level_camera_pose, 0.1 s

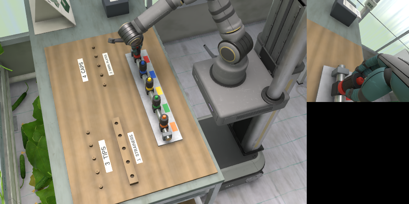R -67 1041 978, -1 100 -1, 28 1 96, 23, tips 12 22 104, 19 57 105, 4 57 105. Base. Camera 1135, 0 82 57, 100 0 0
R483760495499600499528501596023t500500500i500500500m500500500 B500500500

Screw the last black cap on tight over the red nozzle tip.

R483760495500600500580500560008t504515496i499492498m501495499
